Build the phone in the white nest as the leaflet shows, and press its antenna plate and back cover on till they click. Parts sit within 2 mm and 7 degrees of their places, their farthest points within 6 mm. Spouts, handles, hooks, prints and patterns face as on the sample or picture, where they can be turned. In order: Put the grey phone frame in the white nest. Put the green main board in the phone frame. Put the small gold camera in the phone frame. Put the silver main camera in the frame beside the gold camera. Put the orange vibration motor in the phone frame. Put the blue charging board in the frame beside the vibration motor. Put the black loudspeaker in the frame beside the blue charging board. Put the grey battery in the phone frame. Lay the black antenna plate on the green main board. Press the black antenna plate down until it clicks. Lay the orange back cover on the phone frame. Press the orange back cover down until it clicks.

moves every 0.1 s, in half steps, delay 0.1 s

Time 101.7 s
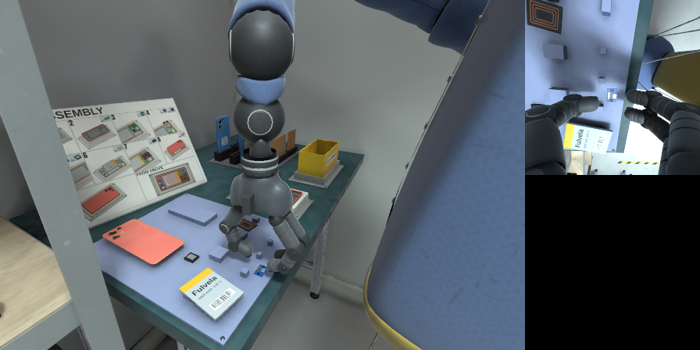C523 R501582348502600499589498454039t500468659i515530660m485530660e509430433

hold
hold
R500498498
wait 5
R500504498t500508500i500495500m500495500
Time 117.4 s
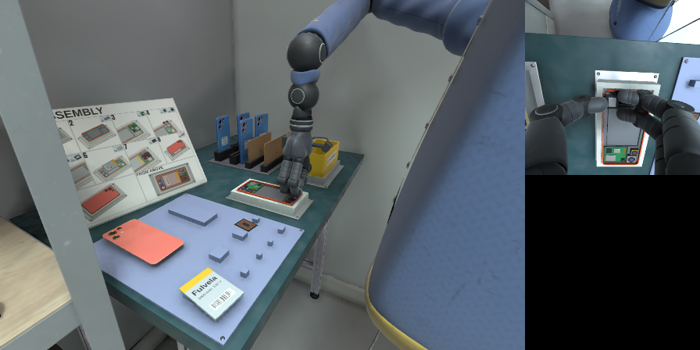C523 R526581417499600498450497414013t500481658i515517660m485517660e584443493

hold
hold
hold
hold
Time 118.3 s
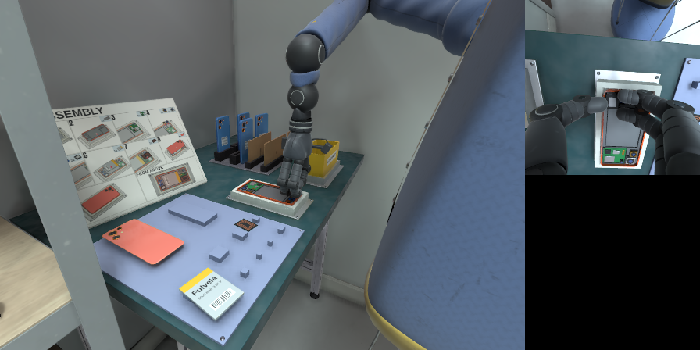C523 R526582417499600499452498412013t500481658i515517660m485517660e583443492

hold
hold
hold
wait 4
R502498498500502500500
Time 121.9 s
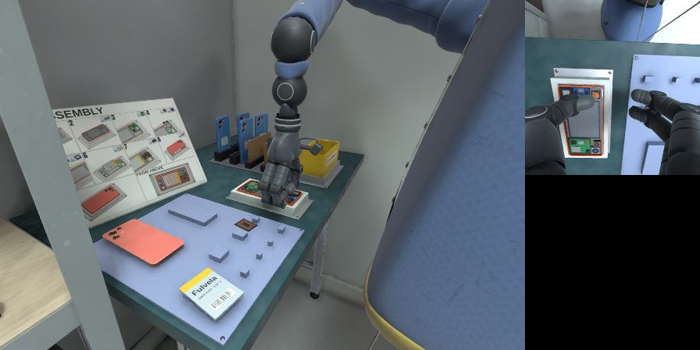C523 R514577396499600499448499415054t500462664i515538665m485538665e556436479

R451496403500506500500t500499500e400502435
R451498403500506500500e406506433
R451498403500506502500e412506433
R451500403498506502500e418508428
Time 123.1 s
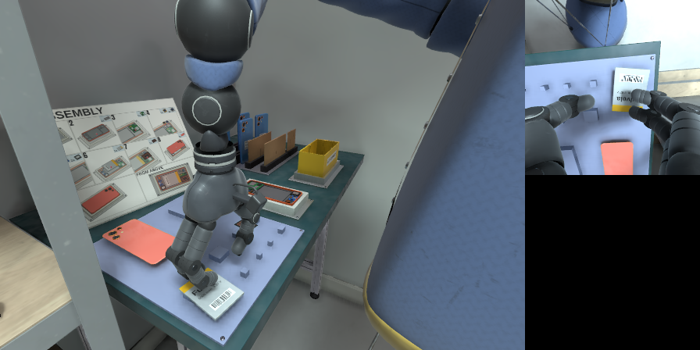C523 R483577337500600501438501422055t500461663i515538665m485538665e502438428

R491514482e487518491
R500512496500500502500
hold
hold
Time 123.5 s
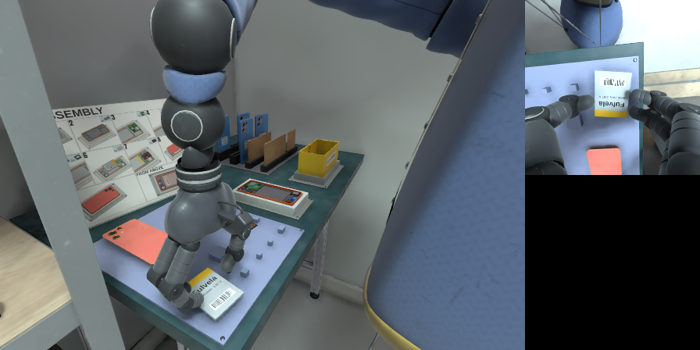C523 R480580331500600501437500422055t500461663i515538665m485538665e498441423

hold
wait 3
R502500500
hold
hold
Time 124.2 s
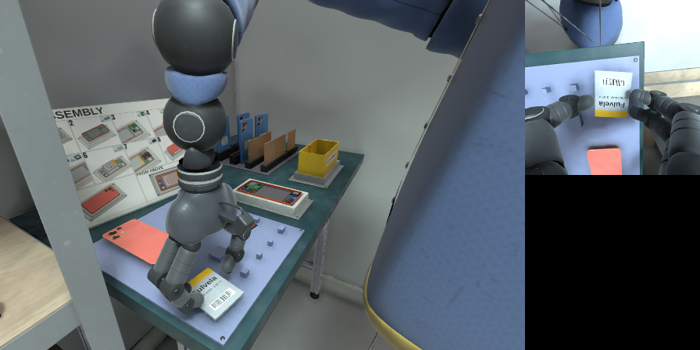C523 R480580332499600501437500422055t500461663i515538665m485538665e498441423

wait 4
R500508498
R502518496
R502520496500498500500
R502514498
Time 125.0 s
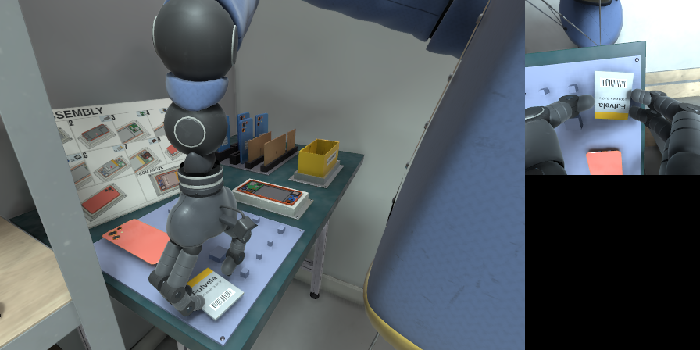C523 R480582332499600501437500422055t500461663i515538665m485538665e497443423

hold
hold
Rt500500501
hold
R500500498m500496495
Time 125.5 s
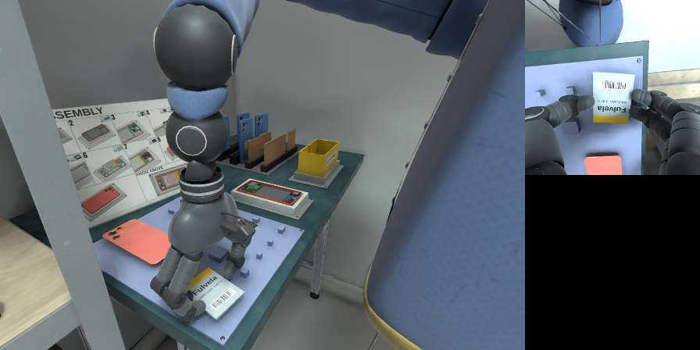C523 R480584332499600501438500422054t500461664i515538665m485536663e496444423

Rt500502500i500498500m500498500
Rt500504498i500497499m500497500
Rt500504499m500499502
Rt500504498i500497499m500498500
Rt500503499
hold
R502500498
R502490498
R502480500
R509470520t500503499i500498499
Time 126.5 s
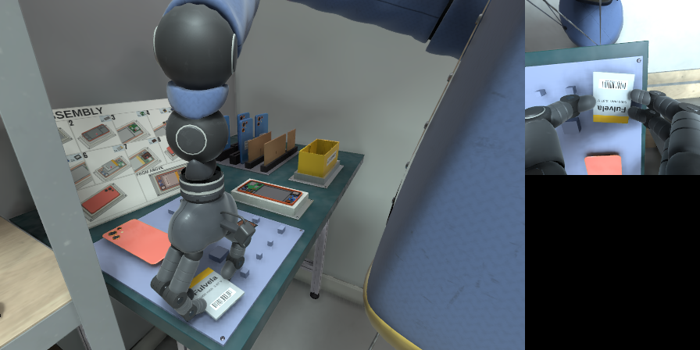C523 R480583332499600501438500422051t500463663i515536664m485536664e497444423

R518468545500498500500t500504499i500497499m500497499
R528478575500496500500e552476571
R533490594500494500500t500505498i500496499m500496499e563482585
R536496602t500506498e569490592
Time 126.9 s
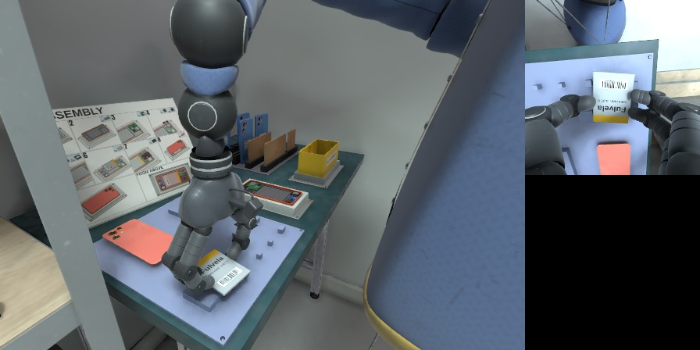C523 R483578340499600500439500421051t500463663i515536664m485536664e503439432

R536498602500496498500t500507497i500495498m500495498e573494592
R535498600502494498500e575494588
R535498598502494500500e579498584
R535498598502494500500m500494498e585496582
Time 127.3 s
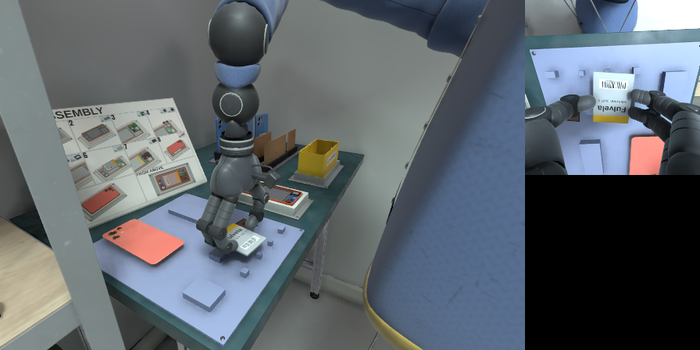C523 R492578365499600500443500418051t500463663i515536664m485536664e523437455

R533498600502494500500e590496579
R533496600502494498500e592500575
R535496600502494498500e598500573
R535498600e600500567
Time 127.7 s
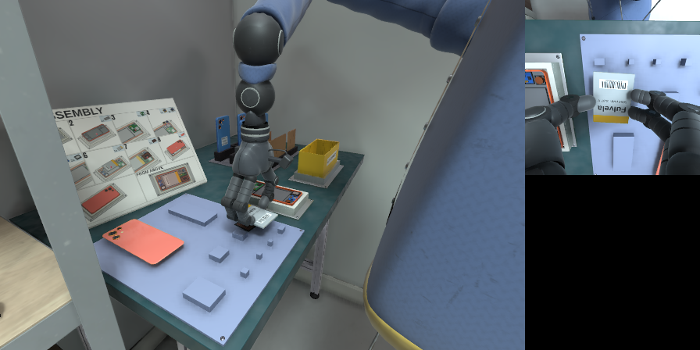C523 R498578384499600500446500416051t500463663i515536664m485536664e537436468

R535498600500496500500e605500560
R533496598500496500500
R531498594502496500500
R526506577
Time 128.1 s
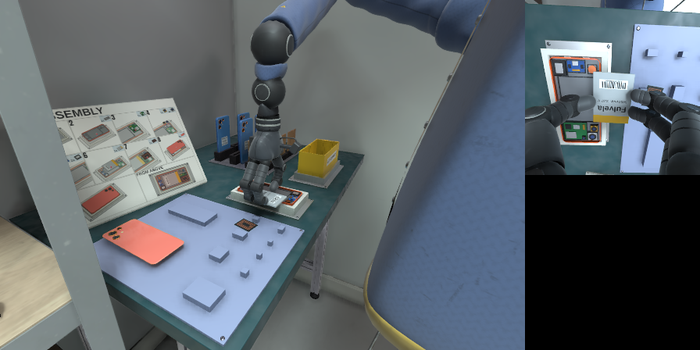C523 R505577406499600499449499414051t500463663i515536664m485536664e560436481

R519510553502498498500
R509512526e523510511
R500510506502500500500e504506504
R498506496
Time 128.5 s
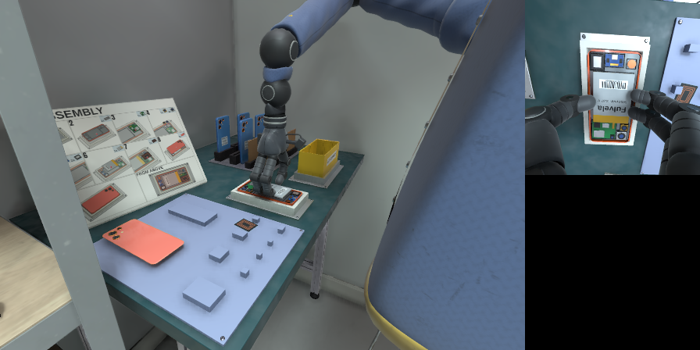C523 R510580419500600499450500413051t500463663i515536664m485536664e572439487

hold
hold
hold
hold
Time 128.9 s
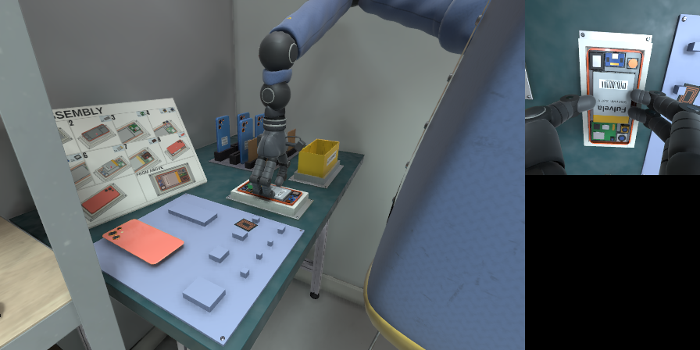C523 R510581419500600500450500413051t500463663i515536664m485536664e571439487

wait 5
R500496496
hold
hold
hold
hold
R500498496
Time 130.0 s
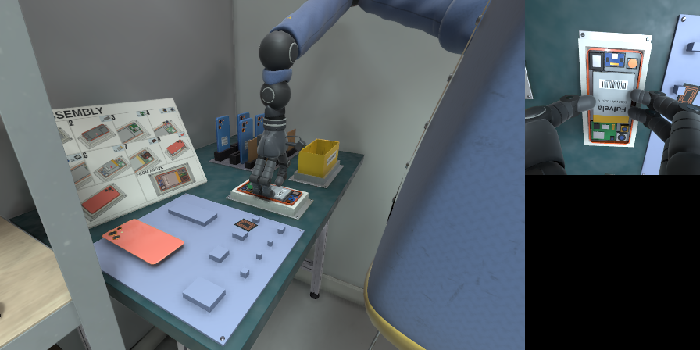C523 R510581419500600500450500413051t500463663i515536664m485536664e571439487

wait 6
R500498498
hold
R502500498
R502498498500498500500
hold
hold
hold
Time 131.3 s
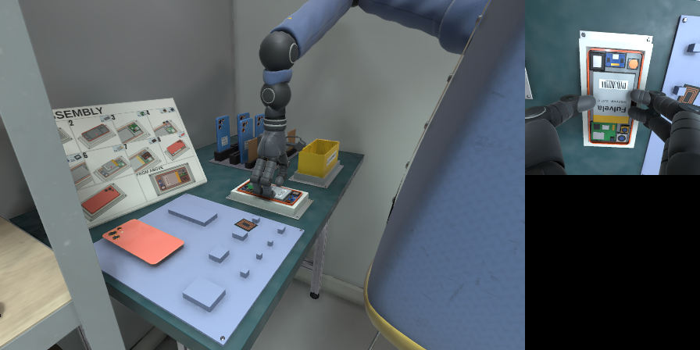C523 R510581419500600500451500413051t500463663i515536664m485536664e571439487

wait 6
R498498498
hold
R500498496
hold
hold
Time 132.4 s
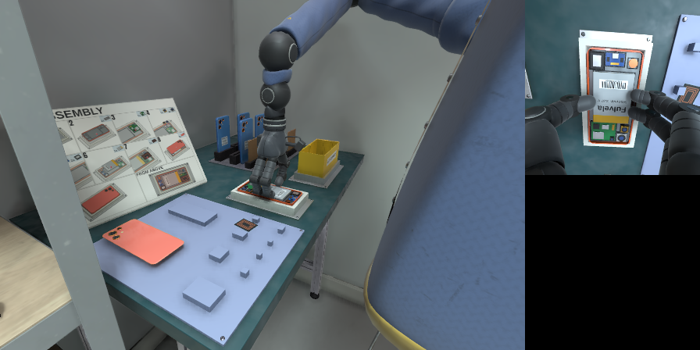C523 R510581419500600500451500413051t500463663i515536664m485536664e571439487

Rt500506498i500496499m500496499
R500496498t500502500i500499500m500499500
R500494498t500499501i500501501m500501501
R500492498i500502503m500502503
R500490496t500499501
R500490496t500498502
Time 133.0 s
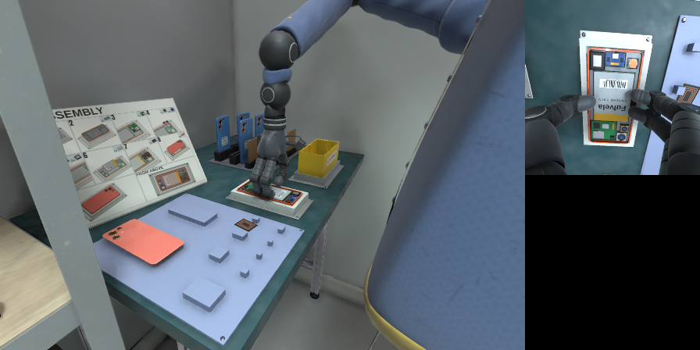C523 R510580419500600500451500413052t500462663i515537665m485537665e571439487

R500490498t500498502
R500490498
hold
Rm500501500
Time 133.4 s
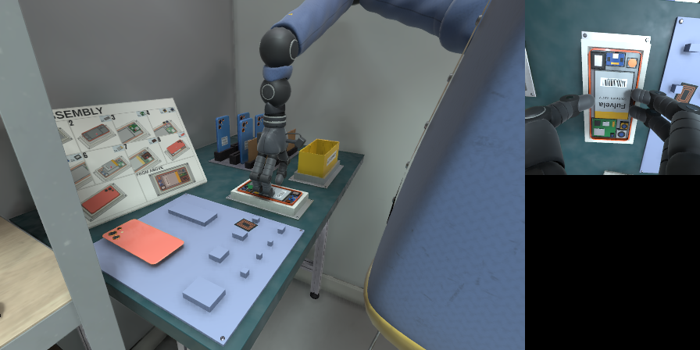C523 R510579419500600500451500413056t500460666i515538667m485538667e572438487

hold
hold
Ri500501500
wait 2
R500490496t500504494i500495493m500495493
R496484494500496500500t500505493i500495493
R489484483500480500500t500504495i500500499m500500499
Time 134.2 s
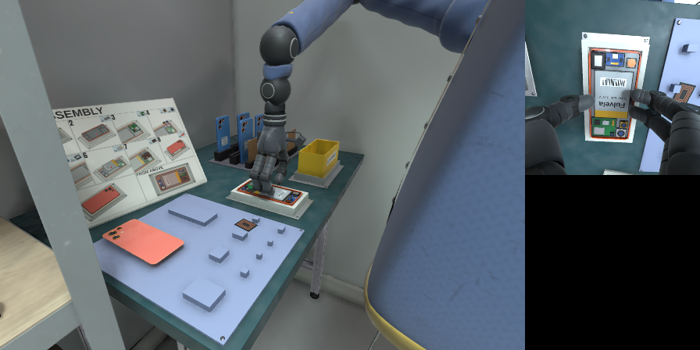C523 R510577419500600500451500413051t500462663i515536664m485536664e572437487

R482488469500462500500t500501501i500500502m500500502e471488484
R476492455500450500500t500498502i500499499m500499499e455486476
R473496447500444500500t500500502i500499499m500499499
R471498441500440500500t500501501i500497498m500497498
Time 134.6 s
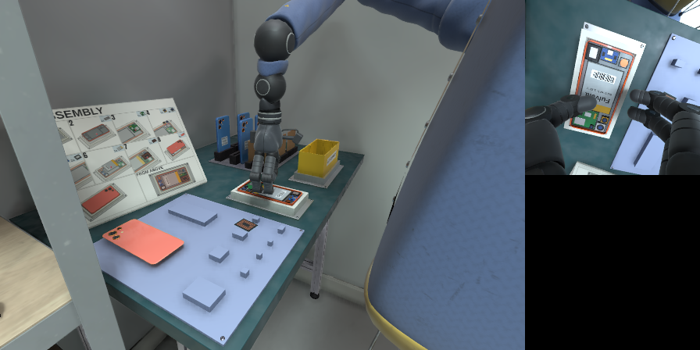C523 R505576412500600500478500403048t500464661i515535662m485535662e566434483

R471498439500436500500t500500499i500499498m500499498
R471498437500432500500t500501499i500500499m500499500e438494463
R471498437500432500500t500503497i500498499m500498499e440492461
R469498438498434500500t500500498i500500499m500500499e442494459
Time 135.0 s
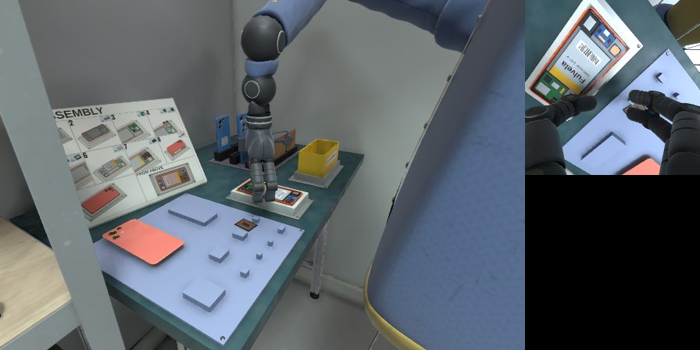C523 R499576400501600500525500403046t500465661i515534661m485533661e552433476

R469500440498438500500
R473506445498442500500i500501500
R480514455500446500500m500501500
R487522473500458500500e467514484
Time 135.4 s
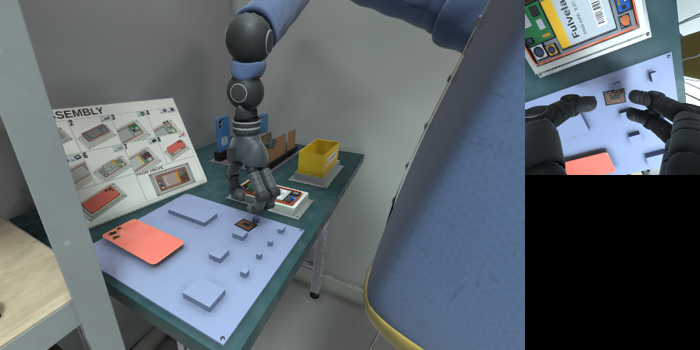C523 R493577387502600500568499427046t500465659i515533660m485533660e537432465

R493524488498470500500e484516495
R500520496498484502500
R502512498
hold
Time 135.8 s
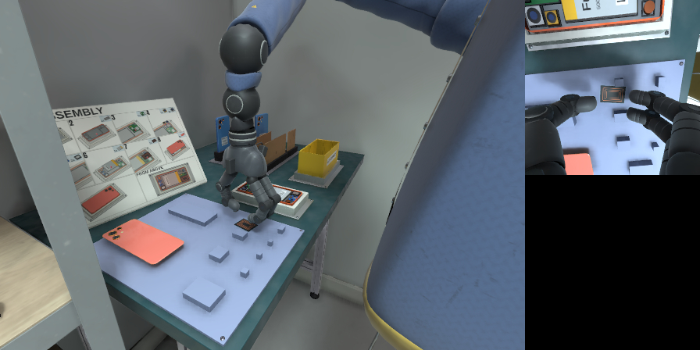C523 R492582386501600499578499438046t500465659i515534660m485533660e534434464

hold
hold
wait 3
R500510496
R500520496
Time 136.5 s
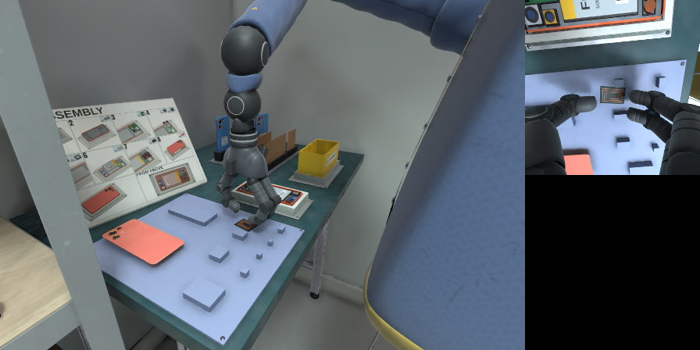C523 R492582386501600499578499437046t500465659i515534660m485533660e534435464

R500526496
R502524496
R502520496502500498500
R500514498
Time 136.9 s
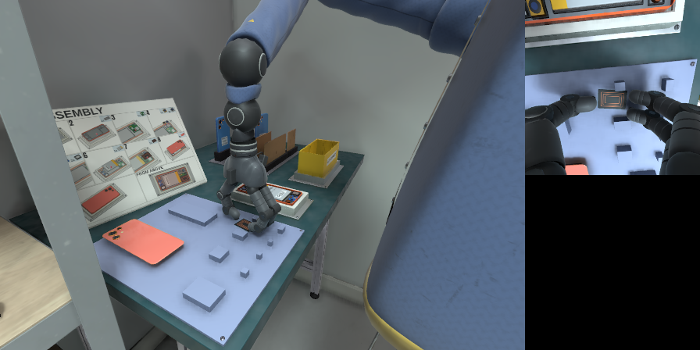C523 R492588386501600499578499437046t500465659i515534660m485533660e531439465

hold
hold
Rt500503500i500496500m500496500
Ri500495500m500495500
hold
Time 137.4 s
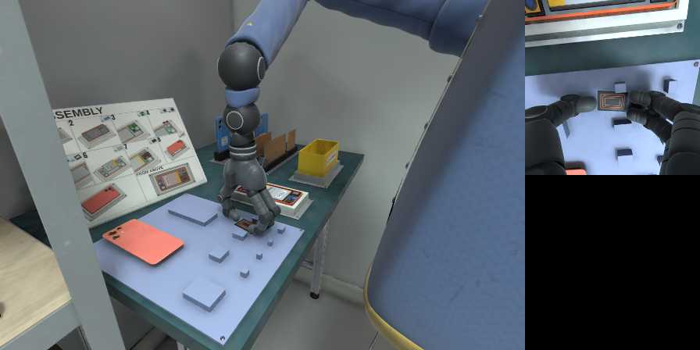C523 R492589386502600500578499437045t500465658i515533660m485533660e530440464

Rt500502500i500499500m500499500
Rt500504500i500499500m500499500
Ri500499499
hold
Rt500504499i500498499m500498499
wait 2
R502492496
R502478496500500500500
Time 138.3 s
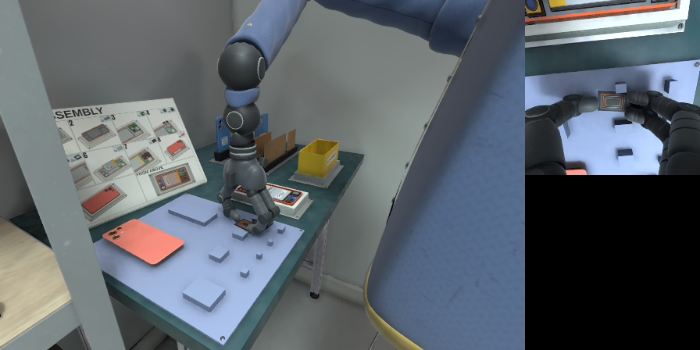C523 R492589386502600500578499437040t500468658i515530660m485530660e530440464

R500456500500498500500e522466503
R503442510500494500500e536454506
R506450542500492500500e560462527
R508470576500492500500e577482546
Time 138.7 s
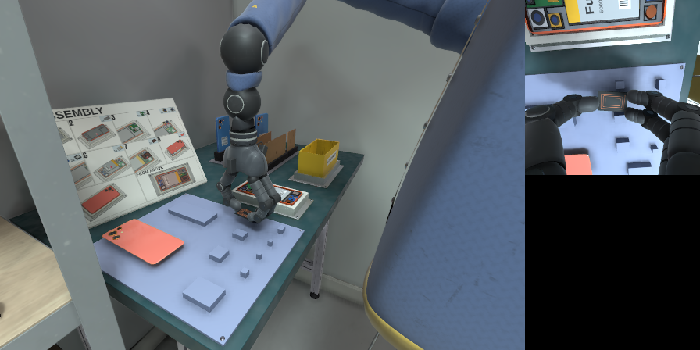C523 R492580388501600500580499440040t500468658i515530660m485530660e534434464

R509486596500492500500e583494554
R509496600500492500500e579500550
R509498598500492500500e577502546
R509498596500492500500e574502540
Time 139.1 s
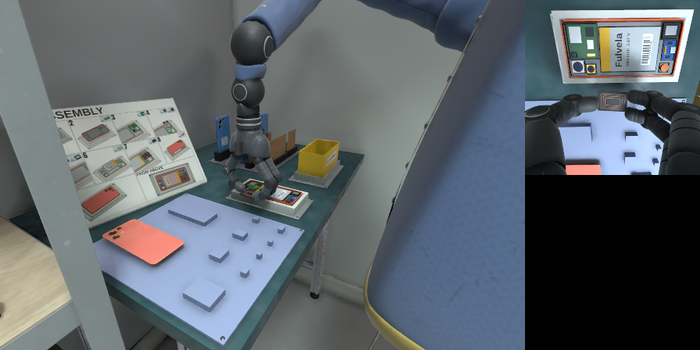C523 R494578408501600499583499445040t500468658i515530660m485530660e551431474

R509498594502492500500
R509500590502492500500
R506508570502494500500
R504518544502496500500
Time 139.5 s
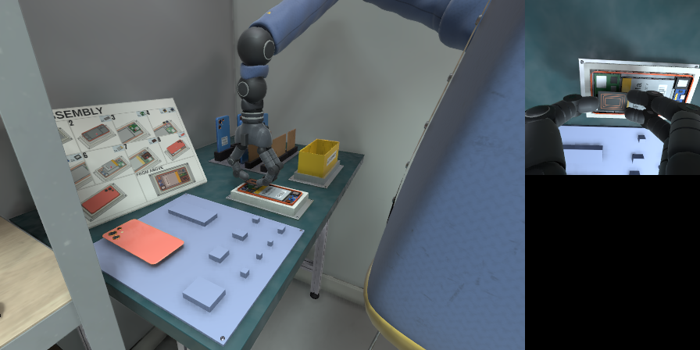C523 R496578428501600499586498449040t500468658i515530660m485530660e565431482

R501520518
R500514502
hold
R502500496
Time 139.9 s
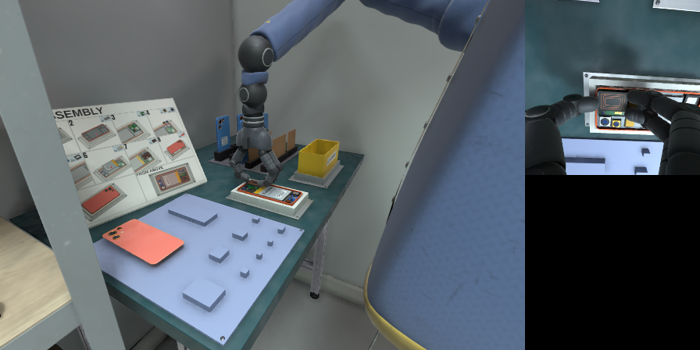C523 R496582432502600500587499451040t500468658i515530660m485530660e568435484

hold
hold
hold
hold
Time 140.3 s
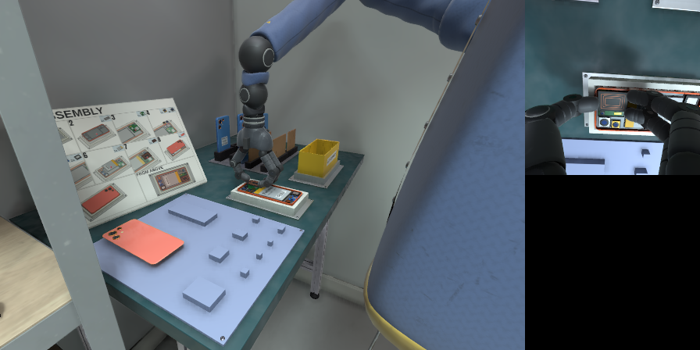C523 R497582432501600500587499451040t500468658i515530660m485530660e568435484

hold
R500498498
R500498498500498500500
hold
hold
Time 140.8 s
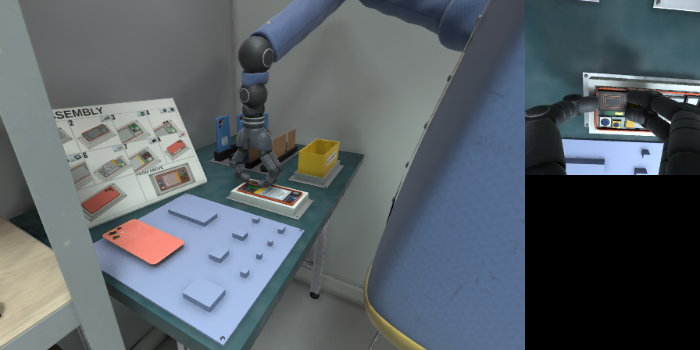C523 R497582432501600500587499451040t500468658i515530660m485530660e568435484

hold
hold
hold
R500498496500502500500
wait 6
R502498498
hold
hold
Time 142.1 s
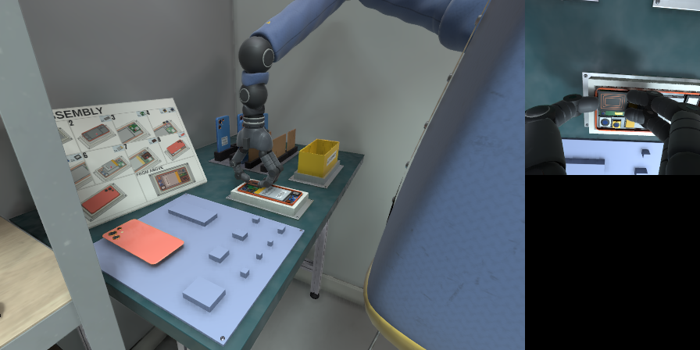C523 R497582432501600500587499451040t500468658i515530660m485530660e568435484

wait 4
Rt500502499i500499500m500499500
Rt500501500i500499500m500499500
Rt500498500i500502500m500502500
Rt500497500i500503500m500503500
hold
Rt500498500
hold
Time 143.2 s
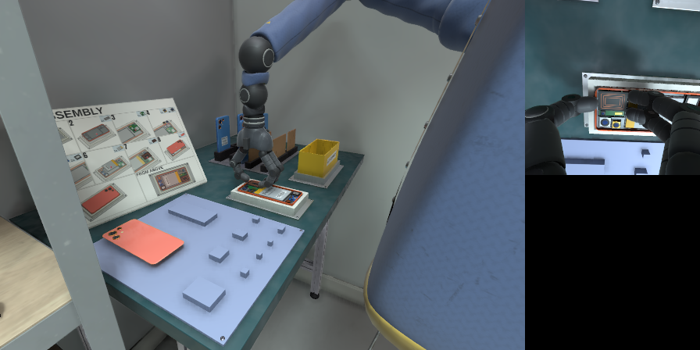C523 R497582432501600500587499451044t500466658i515533660m485533660e568435484

Rt500499500i500501500
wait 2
R506494494498500496500i500501500
R511490489496500492500
R517490487495500490500e498494496
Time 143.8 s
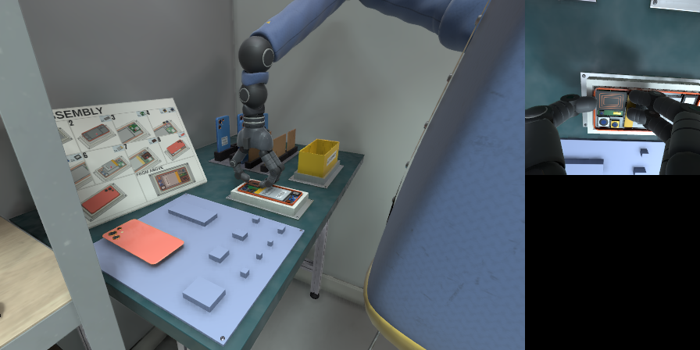C523 R498582432503600498587496451046t500465658i515534660m485533660e568435484

R523492485495500490500
R525494483495500490500
R525496483496500492500
R517500487
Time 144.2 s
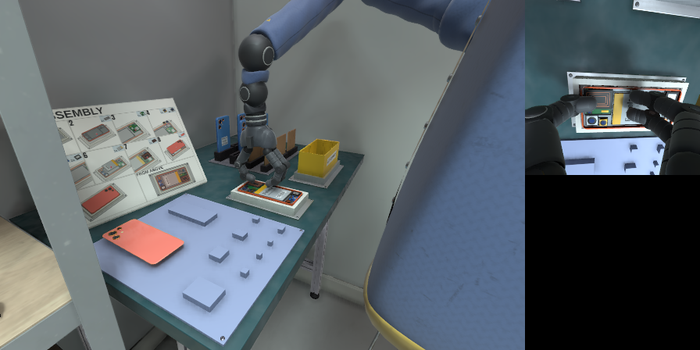C523 R502581429510599495586489451046t500465658i515534660m485533660e568433484

R508504494498500498500
R502508496
R500508496e501528512
R502510496e503538516
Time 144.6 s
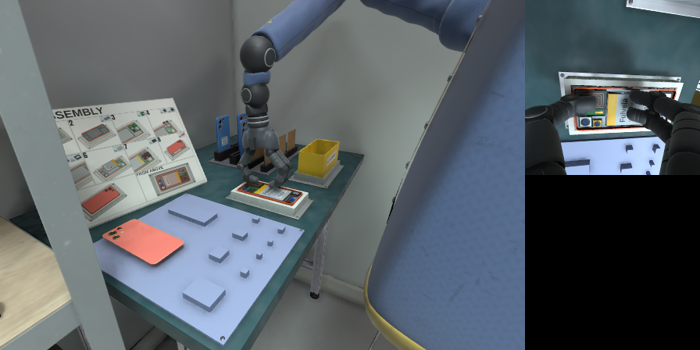C523 R504582428511599494586488451046t500465657i515534660m485533660e568434484

R502514498t500499502e503540516
R502516496e499532512
R504518496t500498504
R504520496t500497505
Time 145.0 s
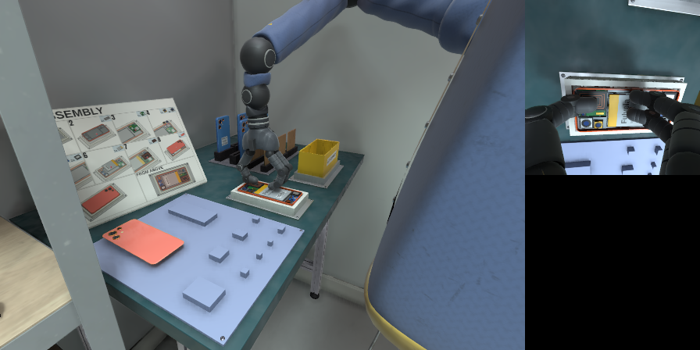C523 R504582428510599494586489451045t500467655i515534660m485533660e569440487

R506522496
Rt500496506
Rt500495507
Rt500495508
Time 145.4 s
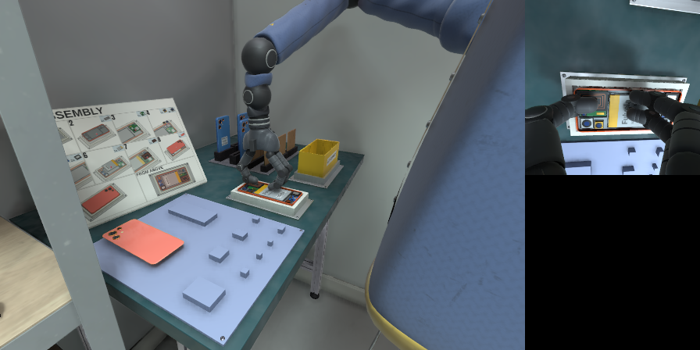C523 R503583428508600495586491451044t500467655i515534660m485533660e570440487

Rt500494508
R506522494t500493509
hold
R506520494t500492509
R506516494t500491510
R506508496t500491510
R506498496498498494500t500490509
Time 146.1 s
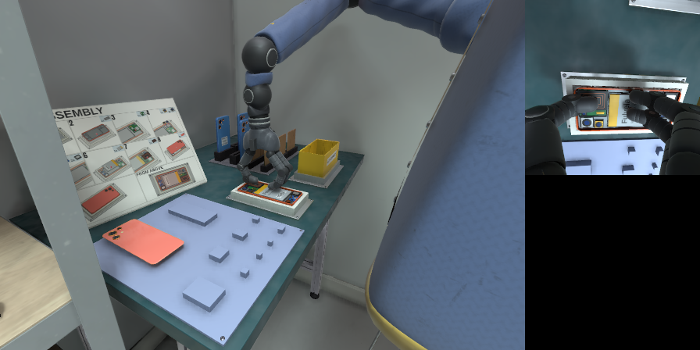C523 R504582428508600495586491451044t500467659i515534660m485533660e570440487

R504490496500500496500
R504482496504500506500
R504478496509500516500
R504482494509500514500t500501497
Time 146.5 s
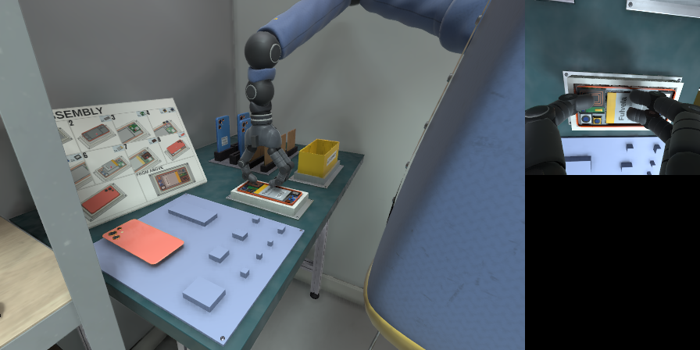C523 R504579428505600498587495451053t500458666i515534660m485533660e572438487

Rt500506494
Rt500506493
Rt500504496
hold
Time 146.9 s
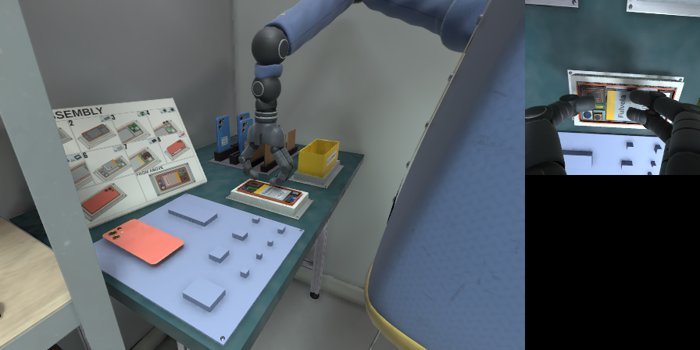C523 R504578428500600501587500450047t500464660i515534660m485533660e574436487

hold
R502498498
R502500498
hold
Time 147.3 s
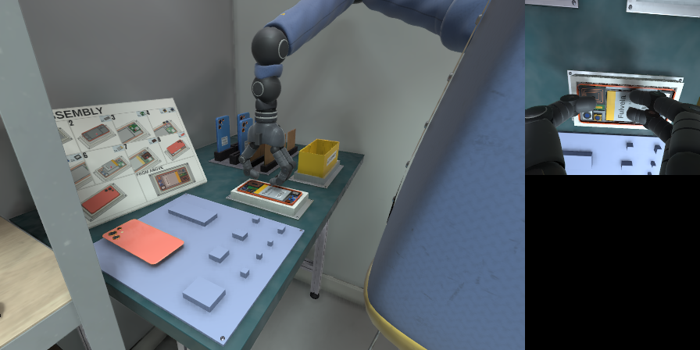C523 R505578428500600500587500450047t500464659i515534660m485533660e574437487

hold
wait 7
R498498496
hold
hold
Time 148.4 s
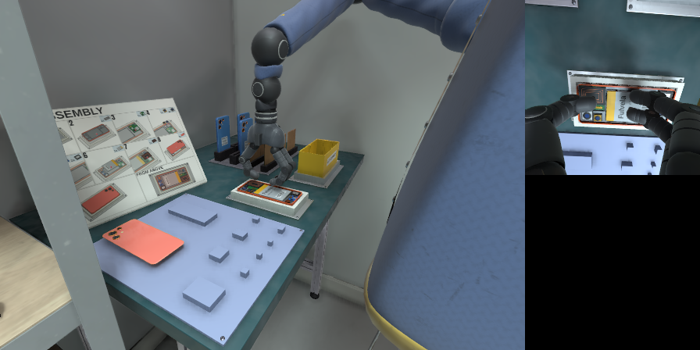C523 R504578428500600500587500450047t500464659i515534660m485533660e574437488

hold
R498484494t500497507i500509513m500510513
R489472485500502500500t500492512e497482490
R464476464500516500500e463486480
R437490441500534500500t500494507e426500472
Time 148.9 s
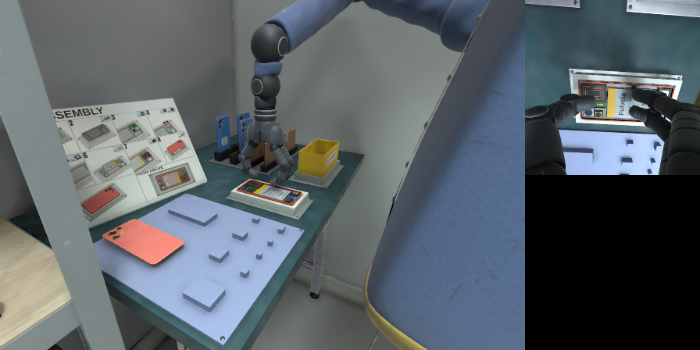C523 R503575427500600500587500450058t500461665i515542670m485541670e574435486

R420498428500548500500e406510465
R416498424500556500500t500499500e406516463
R418498424500560500500e410520463
R420498424500564502500e412522459
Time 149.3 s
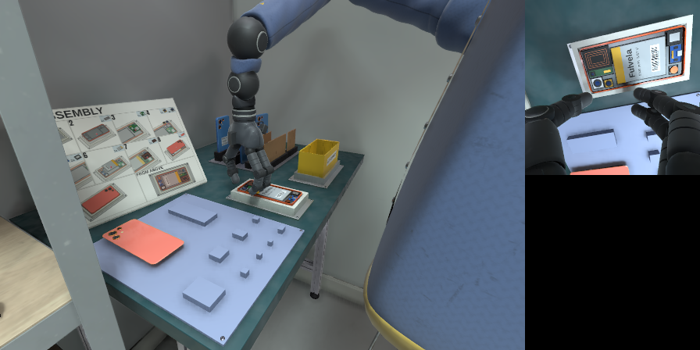C523 R488574413501600500567500425066t500455673i515543673m485543673e555435478

R418498424500566502500e416524458
R418498424498568502500e419526454
R418500424498568500500
R416498424500568500500
